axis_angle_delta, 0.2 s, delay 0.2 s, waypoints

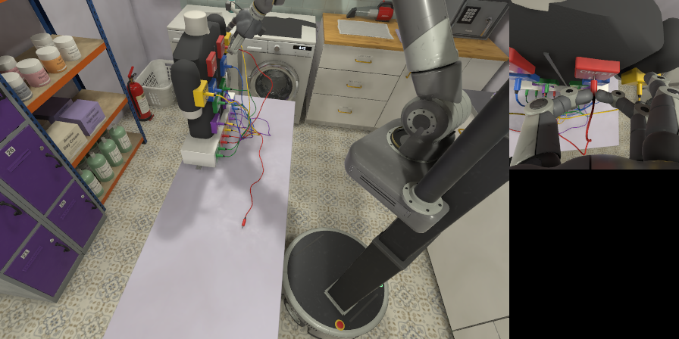R 805 146 410, 52 30 -80, 70 -68 20, 4, tips 0 -15 159, 30 94 176, 0 12 162, -30 94 176. Base. Camera -99 689 887, 51 -39 -76, -58 -81 3

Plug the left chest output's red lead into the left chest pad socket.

position: 0.5 0.4 -0.2; rotation: 0.54 -0.83 -0.13 0.6; gripper: 0.0; thumb: 0.0 1.8 -1.3; index: 0.0 0.0 0.0; middle: 0.0 -3.1 -2.3; ring: 0.0 0.0 0.0
base: 0.0 0.0 0.0
